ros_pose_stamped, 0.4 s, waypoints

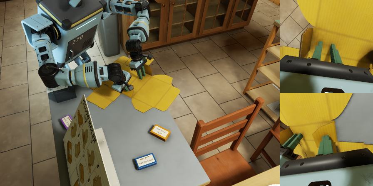R 587 -151 39, -1 42 -91, 3 -91 -42, 0. L 580 9 17, 28 1 -96, 4 -100 0, 24. Base. Camera 1179 -842 946, -41 56 -72, 81 58 -1
right_pose: {position: {x: 0.5872, y: -0.1507, z: 0.0391}, orientation: {x: -0.976, y: -0.016, z: 0.003, w: 0.215}}
right_gripper: {position: 0.0000}
left_pose: {position: {x: 0.5799, y: 0.0090, z: 0.0169}, orientation: {x: -0.990, y: -0.020, z: -0.141, w: 0.003}}
left_gripper: {position: 0.0241}
base: {forward: 0.0000, left: 0.0000, turn_left: 0.000}

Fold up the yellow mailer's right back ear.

right_pose: {position: {x: 0.5887, y: -0.1400, z: 0.0198}, orientation: {x: -0.977, y: -0.014, z: 0.007, w: 0.212}}
right_gripper: {position: 0.0004}
left_pose: {position: {x: 0.5801, y: 0.0098, z: 0.0040}, orientation: {x: -0.991, y: -0.020, z: -0.135, w: 0.004}}
base: {forward: -0.0002, left: -0.0001, turn_left: 0.000}
